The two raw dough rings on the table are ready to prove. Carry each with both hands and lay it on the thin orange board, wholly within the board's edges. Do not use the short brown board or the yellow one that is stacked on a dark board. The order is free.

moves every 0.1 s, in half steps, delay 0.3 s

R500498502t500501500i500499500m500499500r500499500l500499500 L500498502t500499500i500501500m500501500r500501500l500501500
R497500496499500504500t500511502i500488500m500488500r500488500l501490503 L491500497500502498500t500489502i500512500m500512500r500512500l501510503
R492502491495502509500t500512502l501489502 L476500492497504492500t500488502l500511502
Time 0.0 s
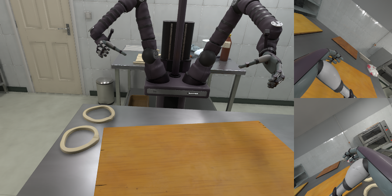C528 R463558484575524438447467422114t515476637i521609641m504609641r487610636l472611618e487498578 L612559423418537457450488586114t515524637i521391641m504391641r487390636l472389618e638500551

R487508482493502517500t500516501i500489500m500488500r500488500l500486501 L453500484494508487500t500484501i500512500m500512500r500512500l500514501
R481512473490504524500t500514500i500488500m500488500r500488500l500488500 L431500478490512479500t500486500i500512500m500512500r500512500l500512500
R475514464487504533500t500512500i500488500m500488500r500488500l500488500 L410502471487516474500t500488500i500512500m500512500r500512500l500512500
R468516457485504539500t500512500i500488500m500488500r500488500l500488500 L393504466484520468500t500488500i500512500m500512500r500512500l500512500
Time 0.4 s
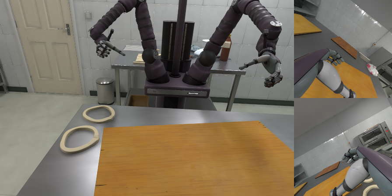C528 R461558482574526437448463423093t515489640i521597641m504597641r487597636l473598621e486498577 L609560422418539458451490587093t515511640i521403641m504403641r487403636l472402621e638500549

R465520451483504544500t500511500i500488500m500488500r500488500l500488500 L382506464482522465500t500489500i500512500m500512500r500512500l500512500
R464522447484502545500t500510500i500488500m500488500r500488500l500490500 L376508467481522463500t500490500i500512500m500512500r500512500l500512500
R464522445484500547500t500501500i500499499m500500499r500495500l500498500 L373510471481522463500t500493500i500512500m500512500r500512500l500510500
R464522445484500547500t500512499i500494499m500498499r500497500l500499500 L372510474479522463500i500505500m500505500r500505500l500505500
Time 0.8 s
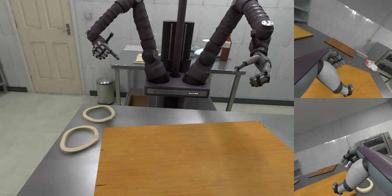C528 R457561476567534434454449427065t515504640i521583641m504583641r488583636l473583621e482498573 L595561417421548463459503591064t515496640i521417641m504417641r488417636l472417621e636500545

R464524447486498547500t500498500i500497500m500496500r500498500l500498500 L372512478479524463500t500496500i500505500m500505500r500505500l500503500
R464524447486496549500t500499500m500496501r500497500 L373514480479524461500t500503500m500502500l500501500
R464524445488494549500m500500501 L373516484481524461500t501491499i500510498m500506499
R464526445488494549500t501514498i500492498m500498499 L372518488481524461500t500497500i500501500m500501500
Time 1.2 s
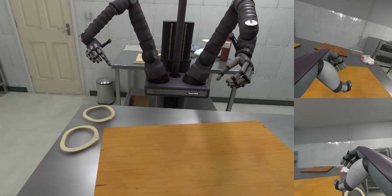C528 R450566467556544430470433433046t515514639i521574640m504577640r488575636l473577621e475500565 L574563412428561467474520594043t515487640i521429641m504429641r488429636l473428621e631500535

R464526445490494548500t500502500i500499500m500498500 L372520490479524461500t500489499i500504499m500503499
R464528445490492548500t500508499i500496499m500495499 L373522494479522461500t499502500i500496501m500498500
R466526445492490548500t499494501i500504501m500500501 L376524497479522461500
R466528445492488548500 L372526500479524461500
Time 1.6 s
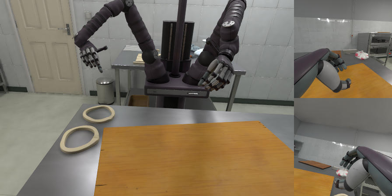C528 R443572456544555429496422437037t516518639i521568639m504572640r488573636l473575621e468504554 L551568409440574469496536593032t515481639i521435640m504433640r488431636l473429621e618500525

R466528445492488548500 L375528504479524461500
R468530445494486546500 L377530505479524461500
R470530444496486545500t500499500 L378532509479524461500
R468532445496484545500 L378534511479524461500
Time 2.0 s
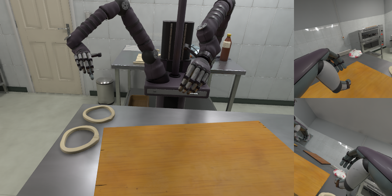C528 R437576448534561428518421441043t515513640i521571640m504572641r488573636l473575621e464507547 L533573408452581468515544588036t515484639i521433641m504432640r488432636l473429621e605501521

R468532445498484545500 L378536513479524461500
R468534445498482545500 L379538515479524461500
R470534446497482543500 L381540517479524461500
R470536446499480543500 L381542519481522461500
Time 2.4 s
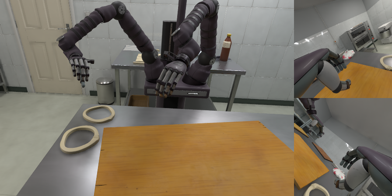C528 R430583437522567429546429447045t515512640i521572640m504572641r488572636l473575621e459513536 L511580409468587463540548578037t515484639i521433641m504432640r488432636l473429621e578505521

R470536446499480543500 L382544521479522461500
R470538446501480542500 L382546523479524461500
R473540448501478540500 L384550524479524461500
R475540448501478538500 L384552524479524461500
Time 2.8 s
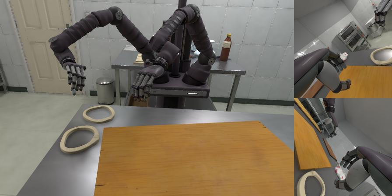C528 R424589428513571431568443454045t515512640i521572640m504572641r488572636l473575621e456520527 L491587411483589457561544566037t515484639i521433641m504432640r488432636l473429621e555516526

R475542448501476538500 L384554524479524461500
R475544450503476538500 L384554524479524461500e407626524
R477548451503474538500 L388556524479524461500e421630514
R480550453502474536500 L390558523481524461500e435636501
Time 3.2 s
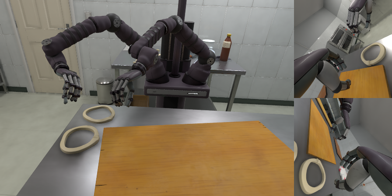C528 R419596420506573432582458462045t515512640i521572640m504572641r488572636l473575621e454526519 L475594414495586450576536554037t515484639i521433641m504432640r488432636l473429621e541527531

R482548456502476532500 L398556520482522465500
R486544464501478526500 L409550516482520469500
R491534471500482522500 L427542513486516476500
R495528481501484516500 L445532510489514482500
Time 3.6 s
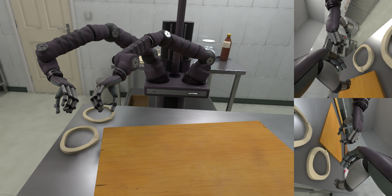C528 R414605411500575434595479477045t515512640i521572640m504572641r488572636l473575621e452541507 L454605417508579439591520537037t515484639i521433641m504432640r488432636l473429621e525553533

R498516488500490512500 L467520506494510487500
R499508494
L496502503
hold
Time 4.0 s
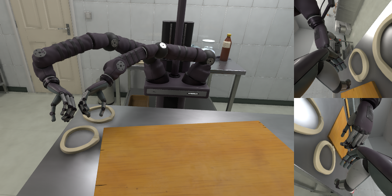C528 R412610407499575434598489486045t515512640i521572640m504572641r488572636l473575621e452548502 L444610418512574434595511529037t515484639i521433641m504432640r488432636l473429621e523565530

R503498504500500500500
hold
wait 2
R505496503 L505496503
R505494505 L505494503
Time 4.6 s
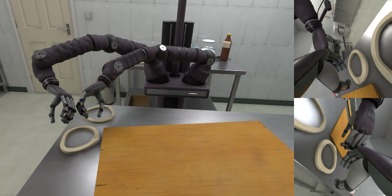C528 R412611406499575434599491487045t515512640i521572640m504572641r488572636l473575621e452551501 L443611418512573433596509527037t515484639i521433641m504432640r488432636l473429621e523568528

hold
hold
hold
R506512499 L506512499t500502500i500497500m500498500r500498500l500498500
R508528499 L506528497
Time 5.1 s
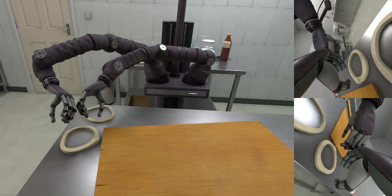C528 R412611406499575434599491487045t515512640i521572640m504572641r488572636l473575621e452550502 L443611418512573433596509527037t515484639i521433641m504432640r488432636l473429621e523567528

R510552500502498500500 L507552495500502502500i500498500
R511566502504498499500 L505566493502504502500
R511572504 L503572495
R509568503 L501568496m500499501
